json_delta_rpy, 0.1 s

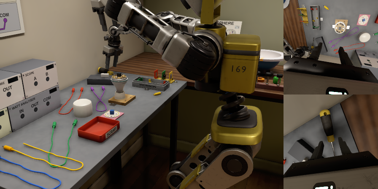R 621 -417 60, 22 -7 -97, -36 -93 -1, 48. L 466 -107 329, -5 -23 -97, 30 92 -23, 54. Base. Camera -73 1011 496, 31 -88 -36, -94 -33 -1

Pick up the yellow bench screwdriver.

{"right": {"position": {"x": 1.5, "y": -0.7, "z": -8.5}}}
